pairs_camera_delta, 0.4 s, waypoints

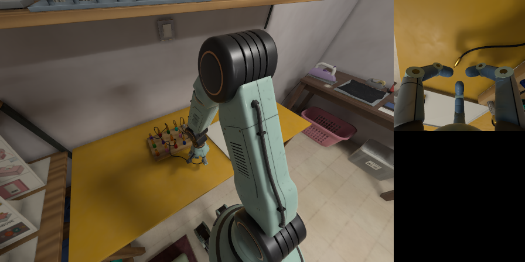R 27 154 748, 11 62 77, -42 -68 61, 26, tips 0 -21 133, 18 11 133, -18 11 133. Base. Head -34 49. Camera 713, 0 -66 -75

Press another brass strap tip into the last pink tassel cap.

position x=+0 y=+19 z=+19 rotation rx=+0.0 ry=+0.5 rz=+0.7 thumb thumb_x=+0 thumb_y=+0 thumb_z=+0 index index_x=+1 index_y=+1 index_z=+0 middle middle_x=+0 middle_y=+0 middle_z=+0 | base forward=+0 left=+0 turn_left=+0.0 | head pan=+1.0 tilt=-0.1
